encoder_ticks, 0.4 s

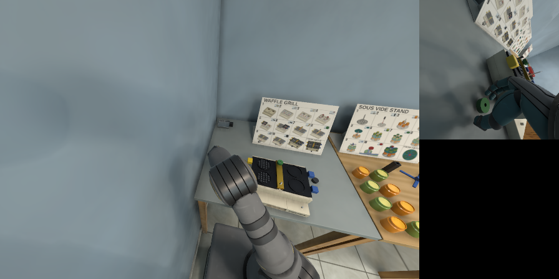R joints -57 43 -29 101 -20 57 106, 429 124 20, -19 -9 -98, 44 -90 0, 44, tips 12 11 104, 20 68 106, 6 68 105. Torso joints 580. Base. Camera 19 177 694, 69 15 -71, 21 -98 0
1397,2539,1719,3198,1826,2694,3251,44,12,11,104,20,68,106,6,68,105,580,0,0,2048

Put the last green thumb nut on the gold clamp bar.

1399,2546,1721,3196,1827,2688,3253,38,12,15,104,20,64,106,6,64,105,580,0,0,2048
